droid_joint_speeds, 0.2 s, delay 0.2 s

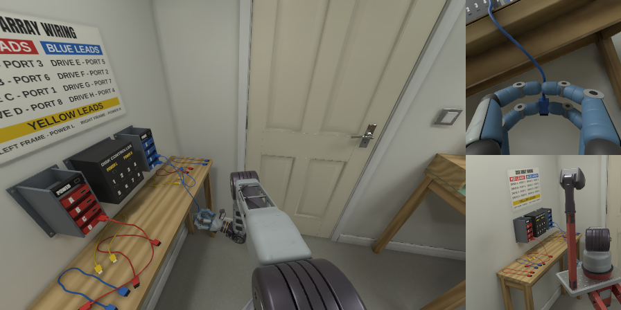R joints 33 100 79 113 105 -66, 863 -110 674, 80 54 26, 60 -71 -37, 0, tips 19 -9 127, 18 6 126, -18 14 130, -18 -14 130. Torso joints 419. Base. Camera 277 132 1414, 65 -56 -51, -65 -76 0

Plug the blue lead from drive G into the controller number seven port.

[0.06, -0.07, 0.09, -0.11, -0.06, -0.11, 1.00, 0.001, -0.032, 0.027, 0.000, 0.044, 0.046, 0.000, 0.040, 0.044, 0.000, -0.044, 0.046, 0.000, 0.000, 0.000, 0.00]
